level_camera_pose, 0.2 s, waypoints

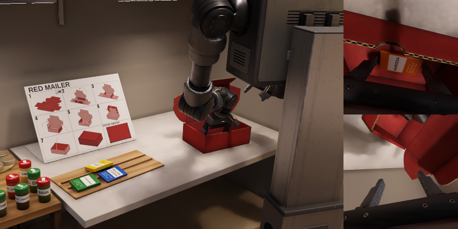R 385 520 1746, -28 66 70, -92 -40 0, 76. L 217 716 1703, -15 96 24, -85 0 -52, 102. Base. Camera 741, 2 34 94, 100 -5 0
R596630686472566570408460500076 L554679676485596524415500448102 B500500500

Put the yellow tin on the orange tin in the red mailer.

L554677676485596524415500448102
